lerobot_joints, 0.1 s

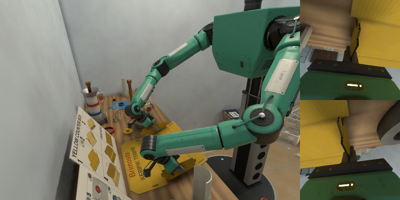R joints 61 14 -91 54 -83 96 -140, 543 -110 52, -63 1 -78, -1 -100 0, 3. L joints 51 23 -70 57 -101 107 -149, 546 222 51, -63 1 -77, -1 -100 0, 3. Torso joints 779. Base. Camera 796 700 621, -25 -88 -40, -95 30 -8
{"right_j1.pos": 60.9, "right_j2.pos": 14.4, "right_j3.pos": -91.3, "right_j4.pos": 53.7, "right_j5.pos": -82.8, "right_j6.pos": 96.1, "right_j7.pos": -140.2, "right_grip.pos": 2, "left_j1.pos": 51.4, "left_j2.pos": 23.5, "left_j3.pos": -70.3, "left_j4.pos": 56.9, "left_j5.pos": -101.1, "left_j6.pos": 106.9, "left_j7.pos": -149.0, "left_grip.pos": 3, "t1.pos": 779.0, "forward.pos": 0.0, "left.pos": 0.0, "turn_left.pos": 0.0}

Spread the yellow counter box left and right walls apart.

{"right_j1.pos": 60.9, "right_j2.pos": 13.2, "right_j3.pos": -91.4, "right_j4.pos": 50.9, "right_j5.pos": -81.7, "right_j6.pos": 98.2, "right_j7.pos": -141.4, "right_grip.pos": 0, "left_j1.pos": 53.9, "left_j2.pos": 22.9, "left_j3.pos": -75.3, "left_j4.pos": 54.3, "left_j5.pos": -96.6, "left_j6.pos": 106.5, "left_j7.pos": -149.6, "left_grip.pos": 0, "t1.pos": 779.3, "forward.pos": 0.1, "left.pos": 0.0, "turn_left.pos": 0.0}
